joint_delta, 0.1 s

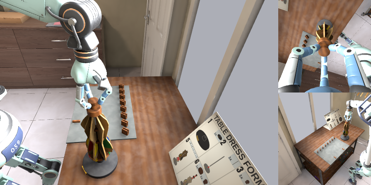R joints 12 8 88 2 75 166, 449 -89 357, 0 1 -100, -100 -3 0, 27, tips 0 -22 146, 17 11 146, -20 10 146. Torso joints 250. Base. Camera 554 -508 717, 8 79 -61, 100 -4 7

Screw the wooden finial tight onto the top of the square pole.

R499499499498501502486t500506498i496497498m506493497
